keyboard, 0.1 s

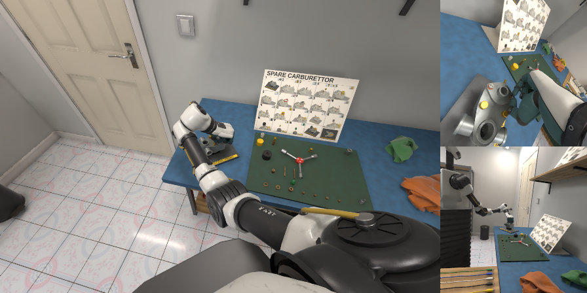R 18 596 533, 5 100 2, 94 -5 35, 0, tips 17 36 106, 19 56 108, 6 43 70, -10 41 63, -21 40 56. Base. Head -26 49. Camera 694, 0 76 65, 100 0 0

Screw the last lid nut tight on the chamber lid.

> e5 thumb 0 1 -1 index 0 -1 -1 little 0 0 -1
